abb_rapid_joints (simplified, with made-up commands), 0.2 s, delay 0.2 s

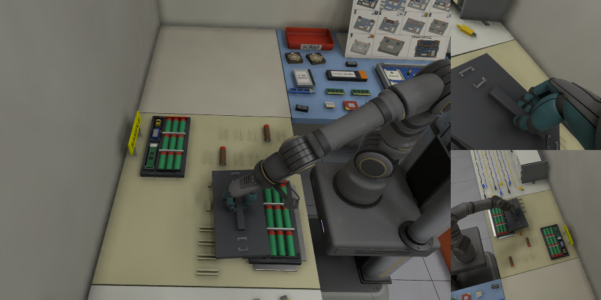R joints 31 -10 55 121 -14 31 35, 436 150 875, 0 -1 -100, 100 -1 0, 12, tips 12 26 104, 21 51 106, 5 52 105. Torso joints 382. Base. Camera 494 549 1558, -3 -64 -76, -100 0 4
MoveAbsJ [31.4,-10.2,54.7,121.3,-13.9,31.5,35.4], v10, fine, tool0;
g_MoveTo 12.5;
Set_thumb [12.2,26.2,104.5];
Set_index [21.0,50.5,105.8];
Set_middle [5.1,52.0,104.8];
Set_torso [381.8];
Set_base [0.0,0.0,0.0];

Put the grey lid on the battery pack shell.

MoveAbsJ [17.8,-27.7,42.4,134.0,4.1,33.3,24.6], v400, fine, tool0;
g_MoveTo 0.2;
Set_thumb [16.2,47.2,96.5];
Set_index [18.3,38.1,101.2];
Set_middle [4.6,43.1,100.5];
Set_base [0.1,0.0,0.0];
